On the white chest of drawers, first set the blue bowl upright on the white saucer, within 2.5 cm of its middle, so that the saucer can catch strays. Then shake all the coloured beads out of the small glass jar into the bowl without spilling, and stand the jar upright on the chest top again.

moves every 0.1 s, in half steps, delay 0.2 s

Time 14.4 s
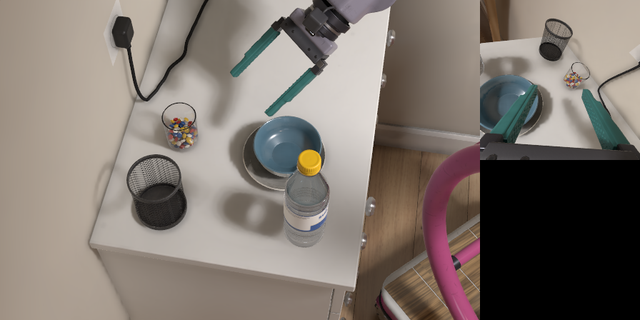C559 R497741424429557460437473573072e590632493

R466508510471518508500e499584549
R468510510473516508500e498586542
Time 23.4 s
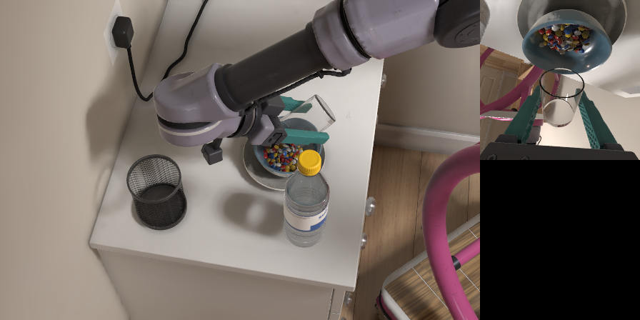C559 R523748415571563532460499592053e562659400

R504496502
R505496504
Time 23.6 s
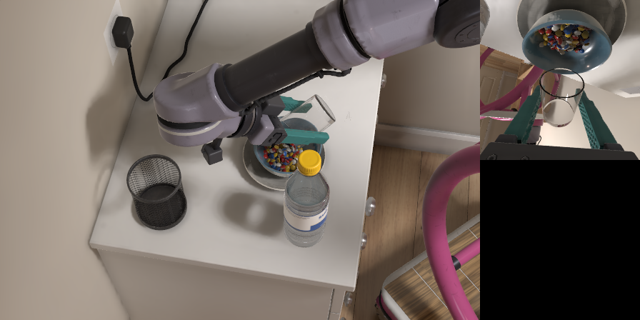C559 R523748415571563532460499592053e562659400

hold
hold
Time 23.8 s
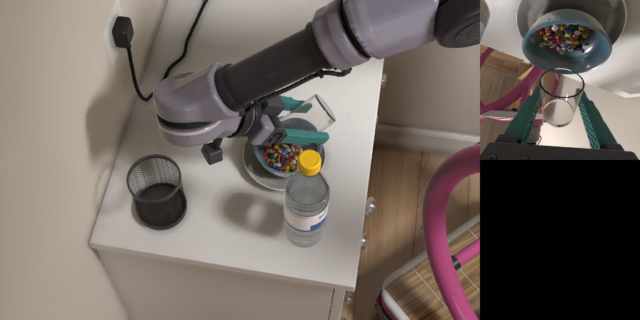C559 R523748415571563532460499592053e562659400

hold
R499486497497500507500
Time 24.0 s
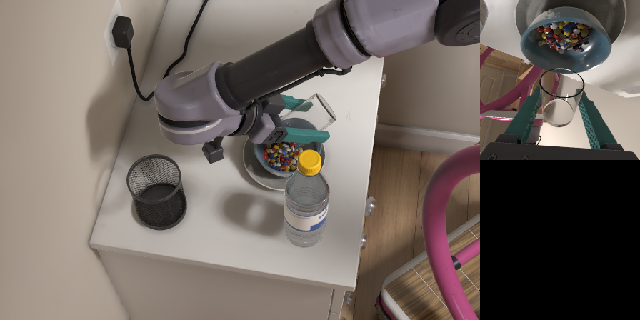C559 R524748415571563532460499592053e562659400

R495476496494500515500
R487470488491500522500
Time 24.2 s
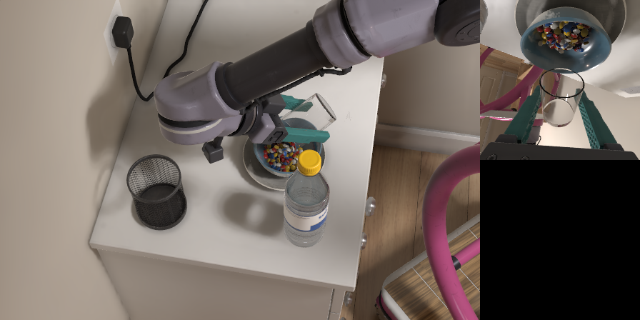C559 R523748415571563532460499592053e562659400

R476470484487500527500
R465474479484500533500
